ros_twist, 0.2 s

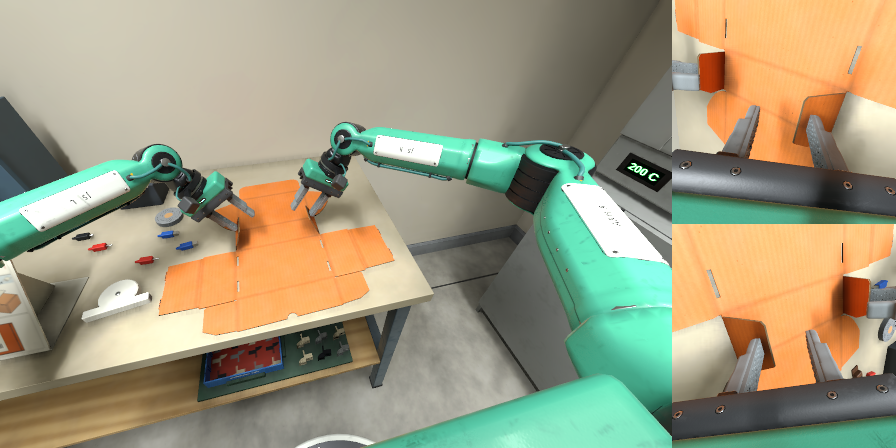R 672 -64 80, -2 56 -83, -4 82 56, 45. L 667 94 79, 2 -56 -83, -4 82 -56, 50. Base. Camera 137 -19 526, 71 -17 -69, -23 -97 0

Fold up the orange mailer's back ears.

right_twist: {linear: {x: -0.003, y: 0.072, z: -0.069}, angular: {x: -0.20, y: 0.02, z: 0.01}}
right_gripper: {position: 0.035}
left_twist: {linear: {x: 0.002, y: -0.068, z: -0.069}, angular: {x: 0.19, y: -0.01, z: 0.01}}
left_gripper: {position: 0.035}
cmd_vel: {linear: {x: 0.000, y: 0.000}, angular: {z: 0.00}}
